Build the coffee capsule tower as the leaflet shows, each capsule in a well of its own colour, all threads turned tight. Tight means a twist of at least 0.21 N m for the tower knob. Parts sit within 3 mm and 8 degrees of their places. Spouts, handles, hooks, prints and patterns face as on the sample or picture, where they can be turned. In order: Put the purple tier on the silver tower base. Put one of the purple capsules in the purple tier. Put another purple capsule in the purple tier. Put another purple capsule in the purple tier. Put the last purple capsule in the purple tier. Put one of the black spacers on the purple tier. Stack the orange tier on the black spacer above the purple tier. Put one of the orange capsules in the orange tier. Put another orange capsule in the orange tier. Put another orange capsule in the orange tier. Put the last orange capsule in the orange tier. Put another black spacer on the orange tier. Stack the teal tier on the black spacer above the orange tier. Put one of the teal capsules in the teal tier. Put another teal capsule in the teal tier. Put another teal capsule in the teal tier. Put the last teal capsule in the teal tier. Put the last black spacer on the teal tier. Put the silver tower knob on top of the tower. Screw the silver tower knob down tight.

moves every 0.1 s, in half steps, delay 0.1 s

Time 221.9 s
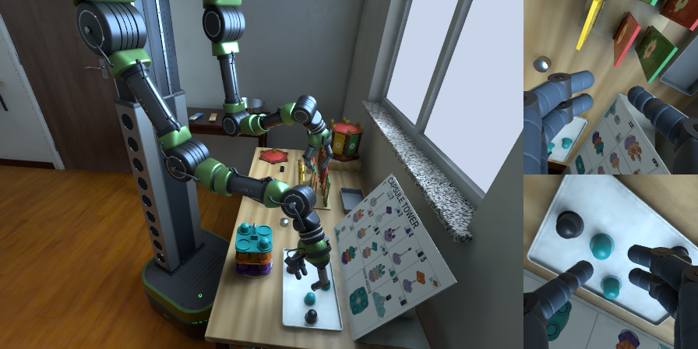C532 R534657372499600501440499580031t500475646i512523647m488523647e445594426 L555629482503599488596501527030t500524646i512477646m488477647e473606533

R513530494
R504514499
hold
hold
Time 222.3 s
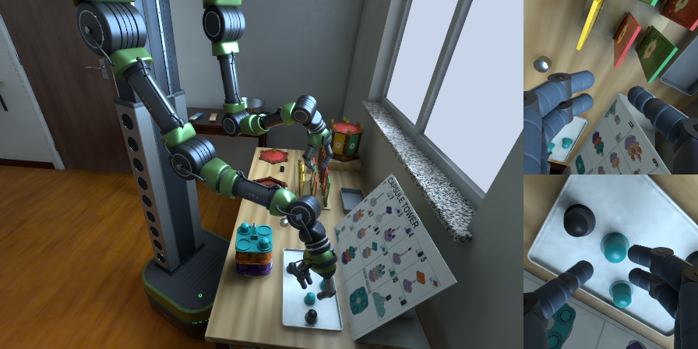C532 R536662371500600500438499578031t500475646i512523647m488523647e450591424 L554629482503599488596501527030t500524646i512477646m488477647e473606533

hold
R499508504
R497520505
R496536508498500501500
R496546506
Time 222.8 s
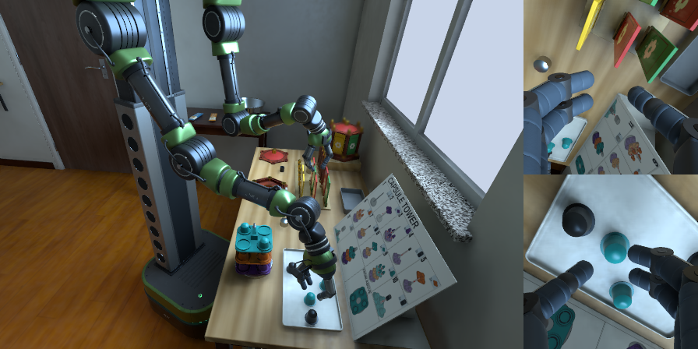C532 R537664371500600500438500579031t500475646i512523647m488523647e450591424 L554629482503599488596501527030t500524646i512477646m488477647e473606533

R497542505
R499534503
hold
R498508501
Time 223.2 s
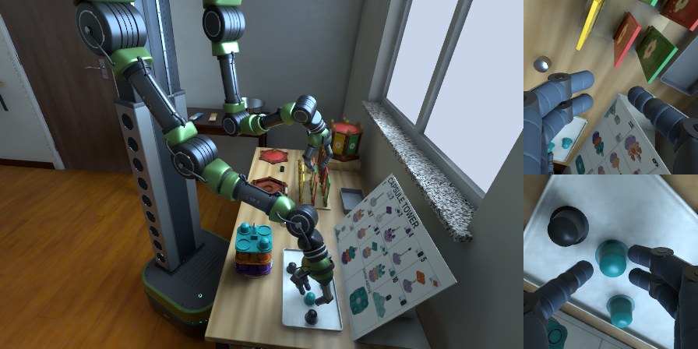C532 R536671372500600500438500579031t500475646i512523647m488523647e452590423 L554629482503599488596501527030t500524646i512477646m488477647e473606533

hold
hold
hold
Rt500506500i500494500m500495500
hold
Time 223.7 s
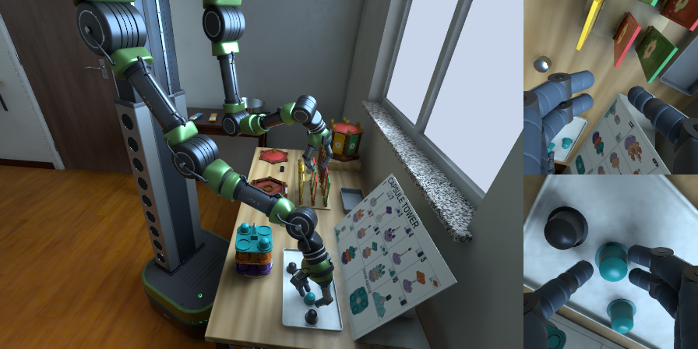C532 R536672372500600500438500579031t500475646i512523647m488523647e452589423 L554629482503599488596501527030t500524646i512477646m488477647e473606533

Rt500506500i500494500m500495500
Rt500506500i500494500m500495500
Rt500501500i500494500m500495500
Rt500503499i500498499m500498499
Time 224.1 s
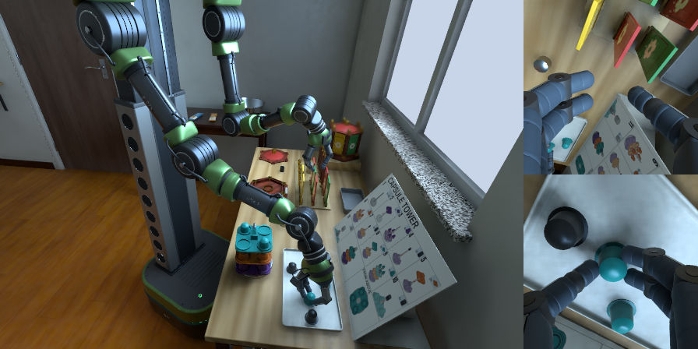C532 R536672372500600500438500579019t500482646i512517647m488518647e452589423 L554629482503599488596501527030t500524646i512477646m488477647e473606533

Rt500506497i500496498m500497498
Ri500497498
R498492501t500507498i500495498m500496499
R498478501m500495499
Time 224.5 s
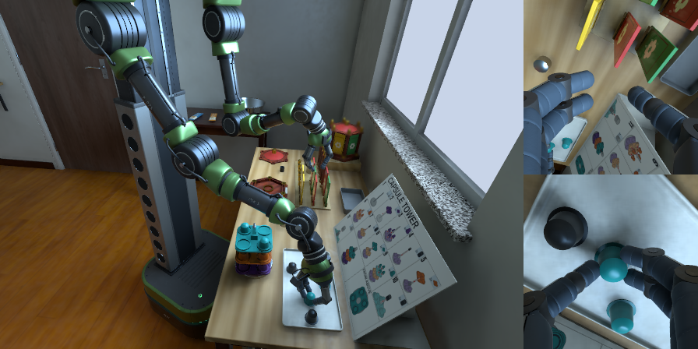C532 R536672372500600500438500579018t500483645i512517647m488518646e452589423 L554629482503599488596501527030t500524646i512477646m488477647e473606533

R489456504
R471432507
R444416514
R416408521
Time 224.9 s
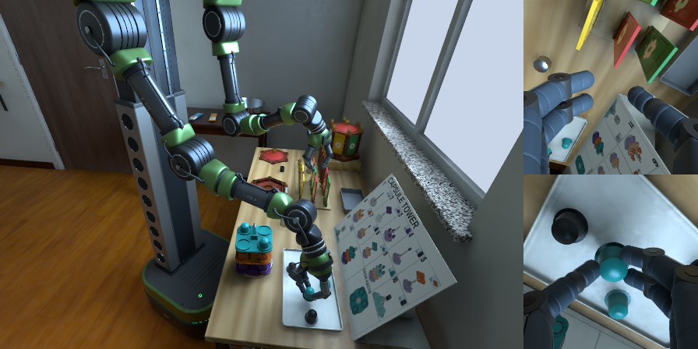C532 R534665372500600499438500579018t500483646i512517647m488518647e449592425 L555629482503599488596501527030t500524646i512477646m488477647e473606533

R399406527500502500500
R390406530
R387410533503502501500
R385414536503502501500
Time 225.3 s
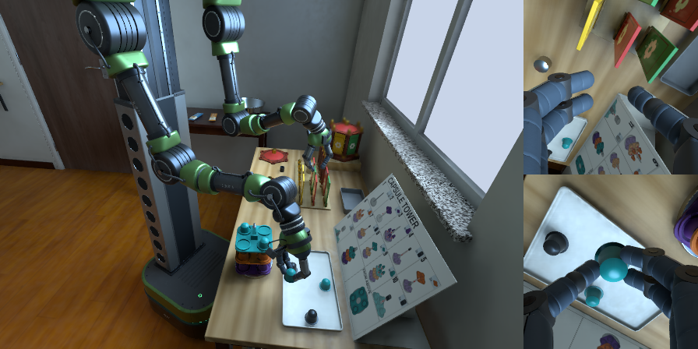C532 R518650376501600499439501579018t500483646i512517647m488518647e434600431 L554629482503599488596501527030t500524646i512477646m488477647e473606533

R385424546
R383434560501504502500
R390450574
R404464584
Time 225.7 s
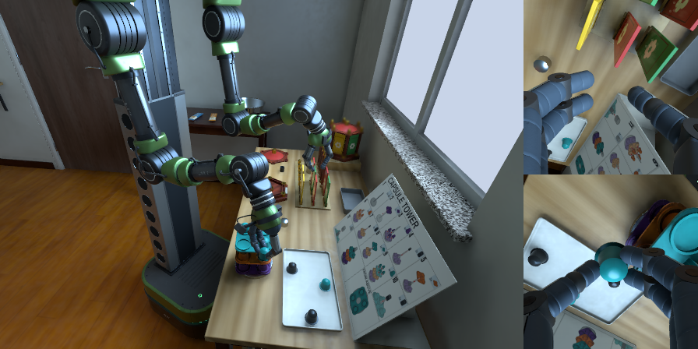C532 R500637384501600500440501580018t500483646i512517647m488518647e419605439 L554629482503599488596501527030t500524646i512477646m488477647e473606533

R425484579
R450502561
R470510537
hold
